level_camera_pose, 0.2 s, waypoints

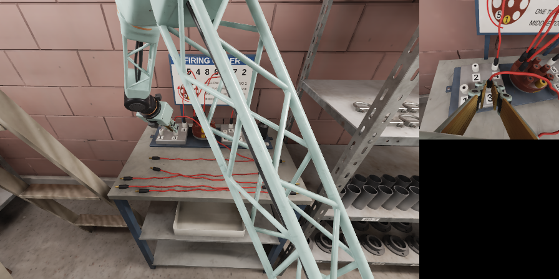R -194 520 797, 18 78 59, 96 0 -29, 15. Base. Head -12 37. Camera 612, 0 60 80, 100 0 0
R452630449518578559596500471015 B500500500 E500500

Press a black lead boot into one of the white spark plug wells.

R452630449518580557596500471000
